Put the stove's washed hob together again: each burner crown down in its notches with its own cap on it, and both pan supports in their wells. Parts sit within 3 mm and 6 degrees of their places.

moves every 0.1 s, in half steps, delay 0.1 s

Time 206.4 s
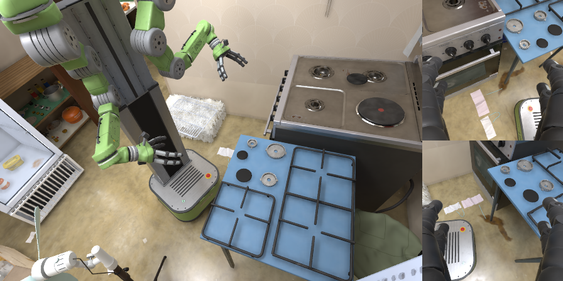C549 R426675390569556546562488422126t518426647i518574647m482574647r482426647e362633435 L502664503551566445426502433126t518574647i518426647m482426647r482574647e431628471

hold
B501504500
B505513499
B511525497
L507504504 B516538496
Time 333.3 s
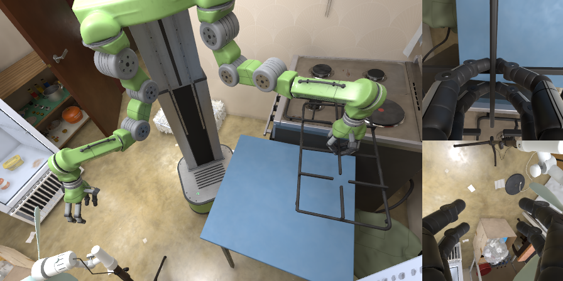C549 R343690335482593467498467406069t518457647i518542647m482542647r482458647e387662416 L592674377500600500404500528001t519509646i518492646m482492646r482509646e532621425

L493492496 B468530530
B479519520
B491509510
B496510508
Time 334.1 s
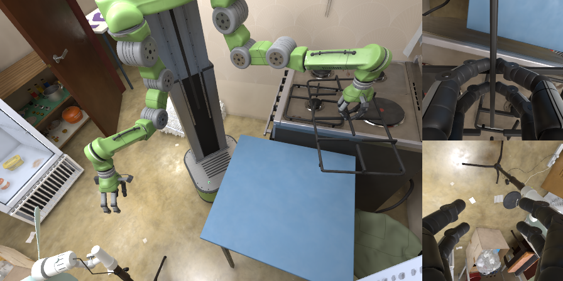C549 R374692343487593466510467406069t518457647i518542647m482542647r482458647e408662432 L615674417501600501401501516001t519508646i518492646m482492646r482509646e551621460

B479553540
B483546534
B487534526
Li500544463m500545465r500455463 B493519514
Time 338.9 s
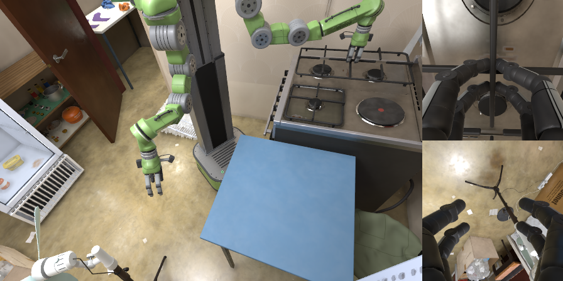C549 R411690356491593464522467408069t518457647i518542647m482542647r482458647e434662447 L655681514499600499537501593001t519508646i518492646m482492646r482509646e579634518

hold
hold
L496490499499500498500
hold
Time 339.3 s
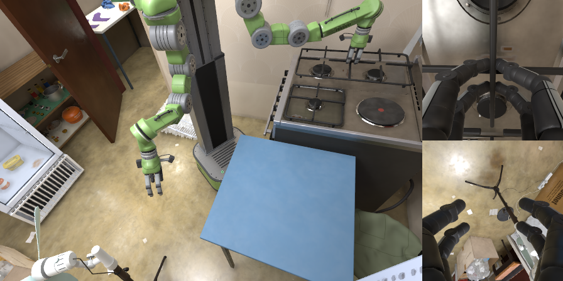C549 R411690356491593464522467408069t518457647i518542647m482542647r482458647e434662447 L655682515500600499538501592001t519508645i518492646m482492646r482509646e580635518

hold
L496504501
L496516501
L496524501498500501500
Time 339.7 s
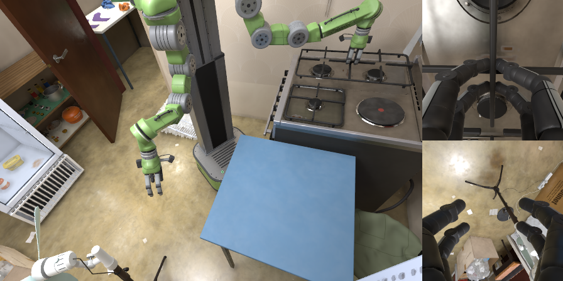C549 R411690356491593464522467408069t518457647i518542647m482542647r482458647e434662447 L655684515500600499538501592001t519508645i518492646m482492646r482509646e579636518

L498522501
L496516501
L496510499499500498500
L496504501
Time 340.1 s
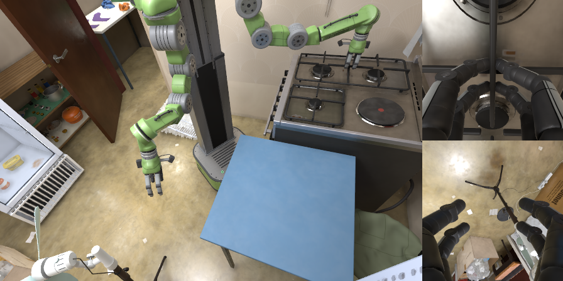C549 R411690356491593464522467408069t518457647i518542647m482542647r482458647e434662447 L655690515500600498538502592001t519508645i518492646m482492646r482509646e579639519

L496504501
L496500501
L496498499t499469479m500544466r500455462
hold
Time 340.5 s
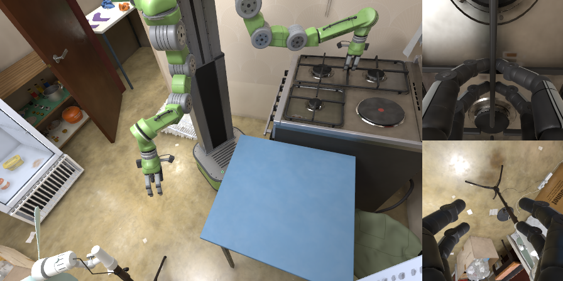C549 R411690356491593464522467408069t518457647i518542647m482542647r482458647e434662447 L655692515500600498538502592001t519508645i518492646m482492646r482509646e578640519

hold
hold
L496498501t500483491i500526485m500526486r500473485
Lt501500500i500501500m500501500r500499500
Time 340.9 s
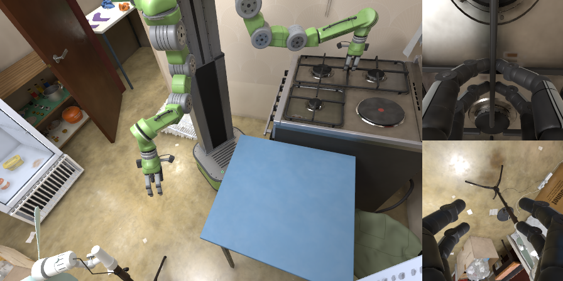C549 R411690356491593464522467408069t518457647i518542647m482542647r482458647e434662447 L655692515500600498538502592001t518509646i518492646m482492646r482509646e578641519

L496496501t500501500i500499500m500499500r500501500
Lt500501500i500499500m500499500
Lt500501499i500499499m500499499r500501499
Lt500502499i500498499m500498499r500502499
Lt500509500i500491499m500490499r500509499
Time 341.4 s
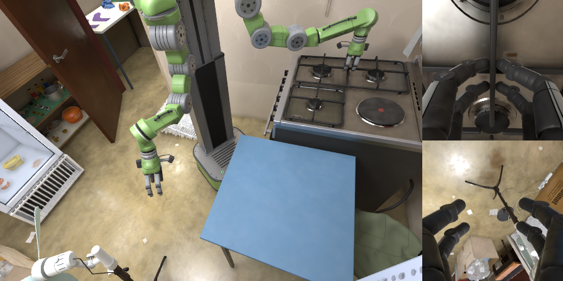C549 R411690356491593464522467408069t518457647i518542647m482542647r482458647e434662447 L655692515501600498538501592007t519512646i518489646m482489647r482512647e579641519

Lt500514501i500486500m500485500r500514500
Lt500511501
L498498501
Lt500502500
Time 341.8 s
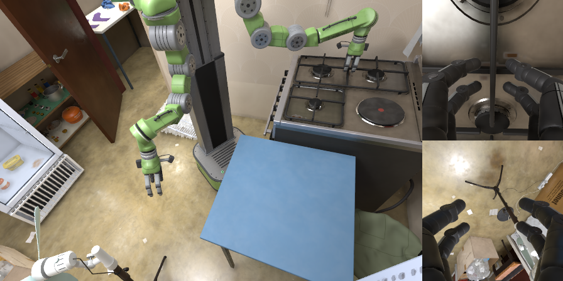C549 R411690356491593464522467408069t518457647i518542647m482542647r482458647e434662447 L655692515500600498538501592031t519524646i518477646m482477647r482523646e578641519

hold
L498484501
L498462499
L489444482499504496500t500506500i500494500m500495500r500506500
L472438454499512490500t500511500i500488500m500489500r500511500
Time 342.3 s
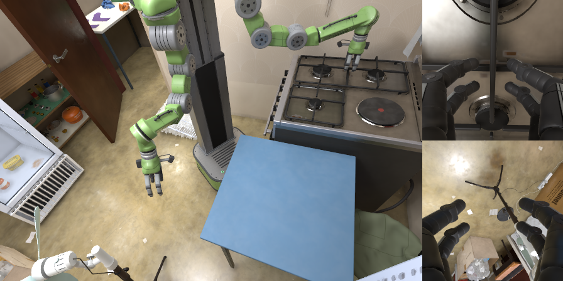C549 R411690356491593464522467408069t518457647i518542647m482542647r482458647e434662447 L655689515500600498538501592035t519526647i518474646m482474647r482526646e579639518

L456442427500518485500t500515500i500484500m500484500r500516500
L446446413499522482500t500517500i500482500m500482500r500517500
L441450409497522482500t500516500i500483500m500483500r500517500e438520472
L438454407496524480500t500511500e438520474
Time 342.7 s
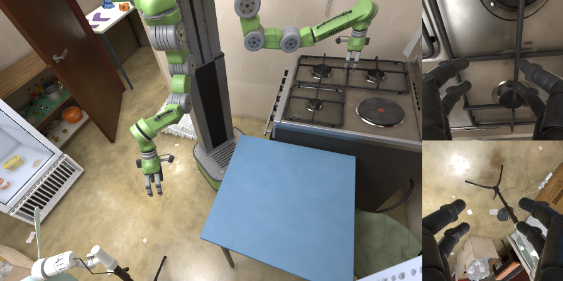C549 R411690356491593464522467408069t518457647i518542647m482542647r482458647e434662447 L648678502510599497548497588067t519542647i518459646m482459647r482541647e569640514

Re499498498 L439456409495526481500e443520477
L439458411495526481500
L443460418493524483500
L448464427493522483500
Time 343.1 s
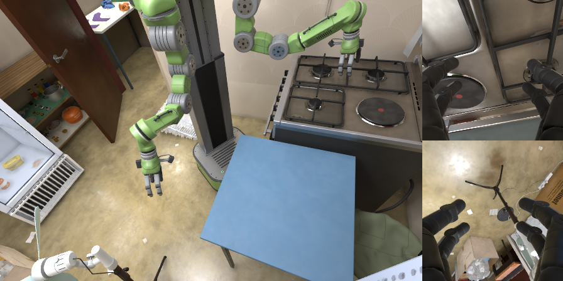C549 R410690356491593464522467408069t518457647i518542647m482542647r482458647e434662447 L636668483524597492561491578089t519553647i518448646m482448647r482552647e557645509

L454470440494518485500
L461476451495516489500
L474484466496512493500
L487492485
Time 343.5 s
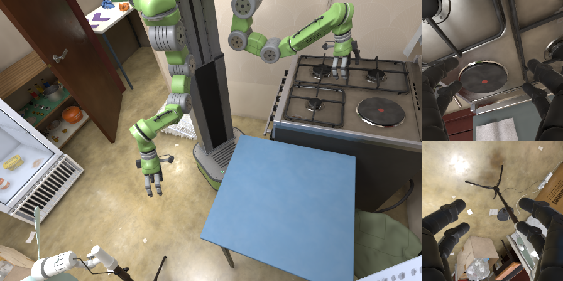C549 R410690356491593464522467408069t518457647i518542647m482542647r482458647e434662447 L627662470533593485570487570089t519553647i518448646m482448647r482553647e549647507

hold
hold
hold
hold
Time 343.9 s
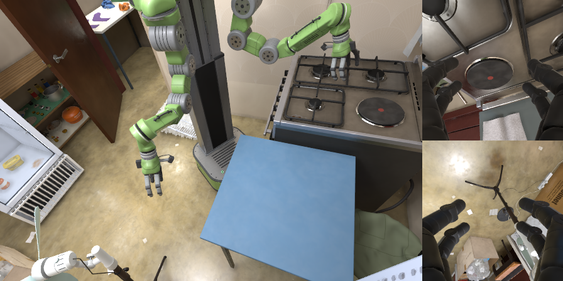C549 R410690356491593464522467408069t518457647i518542647m482542647r482458647e434662447 L625661468534593483572486568089t519553647i518448646m482448647r482553647e548647507

hold
L501500504
L503502503
hold
hold
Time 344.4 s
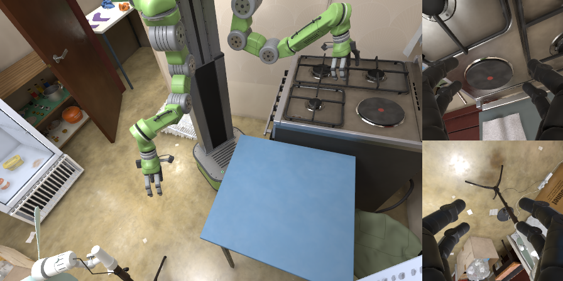C549 R410690356491593464522467408069t518457647i518542647m482542647r482458647e434662447 L626661468534593483572486568089t519553647i518448646m482448647r482553647e548647507

L499498502
hold
hold
hold
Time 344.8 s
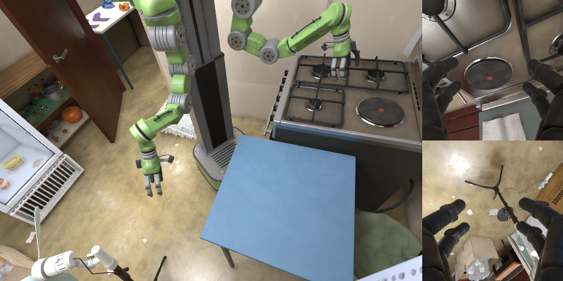C549 R410690356491593464522467408069t518457647i518542647m482542647r482458647e434662447 L626661468534593483572486568089t519553647i518448646m482448647r482553647e548647507

hold
hold
hold
hold
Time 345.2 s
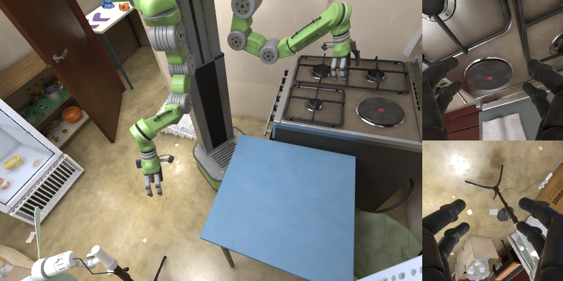C549 R410690356491593464522467408069t518457647i518542647m482542647r482458647e434662447 L626661468534593483572486568089t519553647i518448646m482448647r482553647e548647507

done
